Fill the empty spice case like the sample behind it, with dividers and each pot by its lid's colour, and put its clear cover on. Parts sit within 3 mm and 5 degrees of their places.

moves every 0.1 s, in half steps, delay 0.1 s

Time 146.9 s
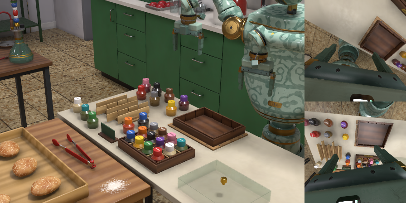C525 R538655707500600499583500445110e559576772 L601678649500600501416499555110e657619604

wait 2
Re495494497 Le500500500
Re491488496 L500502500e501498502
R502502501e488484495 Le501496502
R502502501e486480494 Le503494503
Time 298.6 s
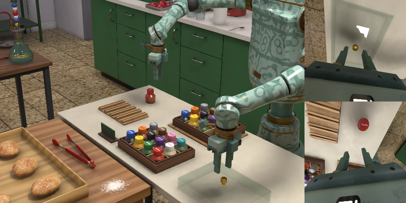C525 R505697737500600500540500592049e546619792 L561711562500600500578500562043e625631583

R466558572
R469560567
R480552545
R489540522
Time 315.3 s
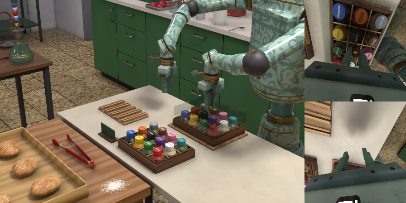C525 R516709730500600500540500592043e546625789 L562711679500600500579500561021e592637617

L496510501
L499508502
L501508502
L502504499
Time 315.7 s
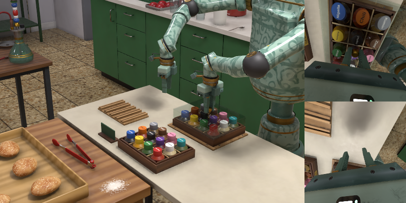C525 R516709730500600500540500592043e546625789 L561714679500600500579500561021e592638618

hold
hold
L500500500500500500513
hold
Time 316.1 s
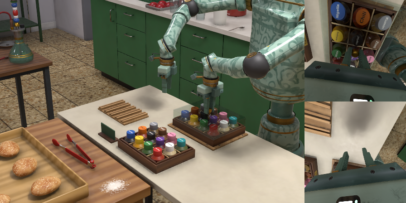C525 R516709730500600500540500592043e546625789 L561715679500600500579500561021e592639618

hold
hold
L502498499
L502484499
L502466499500500500540
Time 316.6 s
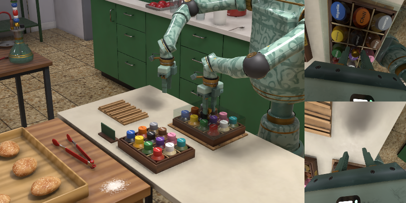C525 R516709730500600500540500592043e546625789 L561714679500600500579500561034e592639618

L504440499498500501540
L508420492498500501538
L528428473
L551448452
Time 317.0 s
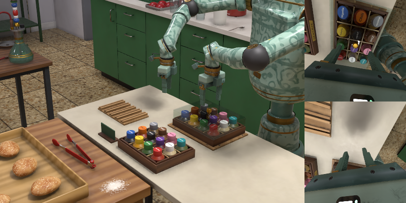C525 R516709730500600500540500592043e546625789 L562700678499600500579501561080e591631615

L567472435
L576492429
L579500426
L579502426
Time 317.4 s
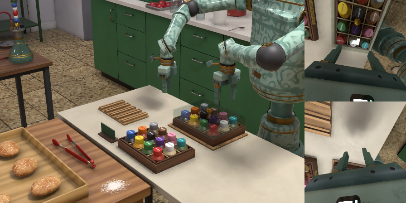C525 R516709730500600500540500592043e546625789 L577695664499600500579501561080e599625600

L577502428
L573502434
L556504449499500498500
L536506467
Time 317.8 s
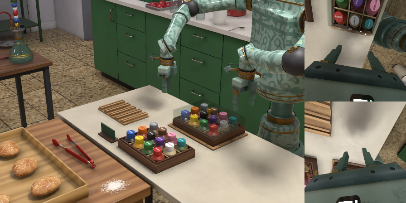C525 R516709730500600500540500592043e546625789 L593696649499600500579501561080e616624585

L517506485
hold
hold
hold
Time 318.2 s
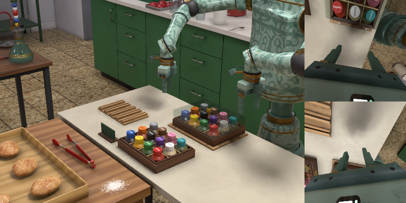C525 R516709730500600500540500592043e546625789 L596697646500600500579500561080e623624582

L502498499
hold
hold
hold
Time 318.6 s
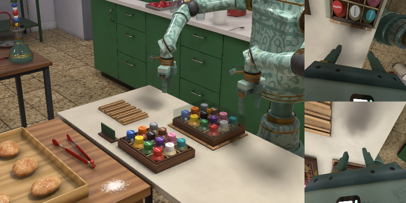C525 R516709730500600500540500592043e546625789 L596696646500600500579500561080e623624582

hold
hold
hold
